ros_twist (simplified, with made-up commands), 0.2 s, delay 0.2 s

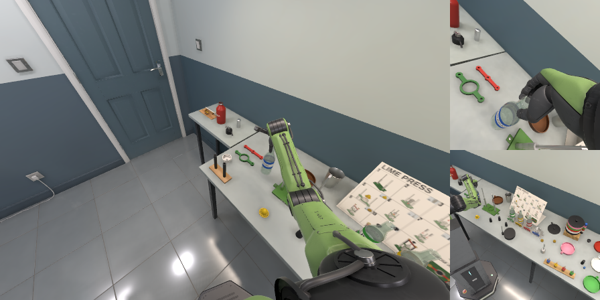R 608 -437 247, 0 0 -100, 63 -78 0, 21, tips 15 27 124, 24 61 126, 6 63 125, -10 42 58. Base. Camera 130 -25 783, 69 -22 -69, -30 -95 0

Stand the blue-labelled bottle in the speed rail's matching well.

twist: {linear: {x: -0.079, y: 0.028, z: 0.058}, angular: {x: -0.01, y: 0.02, z: -0.14}}
gripper: {position: 0.005}
thumb: {thumb_x: 0.000, thumb_y: 0.000, thumb_z: 0.000}
index: {index_x: 0.000, index_y: 0.000, index_z: 0.000}
middle: {middle_x: 0.000, middle_y: 0.000, middle_z: 0.000}
ring: {ring_x: 0.000, ring_y: 0.006, ring_z: -0.005}
cmd_vel: {linear: {x: 0.000, y: 0.000}, angular: {z: 0.00}}
